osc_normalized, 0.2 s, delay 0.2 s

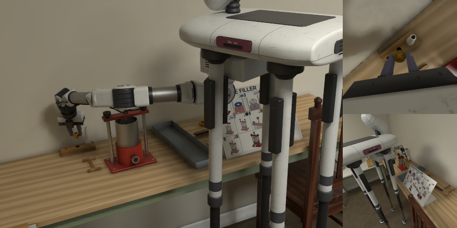R 842 324 106, 28 -25 -93, -69 -72 -1, 31. Base. Camera -789 1124 894, 70 -60 -38, -66 -75 -5

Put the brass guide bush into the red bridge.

[-0.206, -0.007, 0.251, 0.006, 0.005, 0.095, 0.64, 0.000, 0.000, 0.000]
